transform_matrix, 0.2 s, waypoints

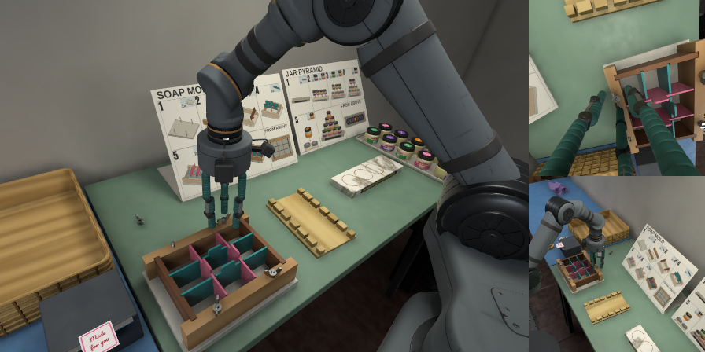R 529 -68 87, 0 0 -100, -95 -30 0, 44. Base. Camera 163 255 539, 52 -64 -57, -74 -67 8
matrix: 0.298 -0.955 0.002 0.529 -0.955 -0.298 0.004 -0.068 -0.003 -0.003 -1.000 0.087; gripper: 0.044
base: 0.000 0.000 0.000

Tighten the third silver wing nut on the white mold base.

matrix: 0.715 -0.699 0.002 0.529 -0.699 -0.715 0.000 -0.069 0.002 -0.001 -1.000 0.087
